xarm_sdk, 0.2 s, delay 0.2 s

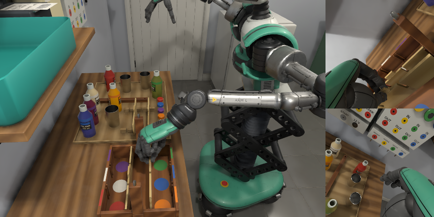R 484 -3 371, 0 0 -100, 100 0 0, 96, tips 15 -12 123, 21 106 124, 4 106 125, -13 107 122, -28 104 102. L 412 587 138, 6 29 -96, -97 -21 -13, 0, tips 15 -42 124, 23 -55 125, 7 -55 125, -10 -42 56, -22 -42 51. Base. Camera 299 1026 641, 14 -80 -58, -99 -17 0
right.set_servo_cartesian([483.7, -3.5, 370.9, -179.9, 0.0, 90.0])
right.set_gripper_position(850)
right.move_thumb(14.9, -12.0, 123.1)
right.move_index(21.1, 105.6, 124.2)
right.move_middle(3.9, 106.3, 125.3)
right.move_ring(-12.5, 106.7, 121.6)
right.move_little(-28.1, 104.4, 102.2)
left.set_servo_cartesian([411.7, 586.6, 138.1, -172.4, 15.5, -75.8])
left.set_gripper_position(0)
left.move_thumb(15.0, -41.9, 123.7)
left.move_index(23.5, -54.7, 125.0)
left.move_middle(6.8, -55.2, 124.5)
left.move_ring(-9.9, -42.4, 55.9)
left.move_little(-21.7, -41.6, 51.0)
base.move(0.0, 0.0, 0.0)

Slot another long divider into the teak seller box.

right.set_servo_cartesian([483.6, -3.6, 371.0, -179.9, 0.0, 90.0])
left.set_servo_cartesian([411.7, 586.5, 119.6, -172.4, 15.5, -76.4])
left.move_thumb(23.8, -86.0, 93.6)
left.move_index(17.8, -30.0, 111.8)
left.move_middle(3.7, -31.4, 108.6)
left.move_ring(-10.0, -42.7, 55.8)
left.move_little(-21.4, -41.6, 51.0)
base.move(0.1, 0.0, 0.0)
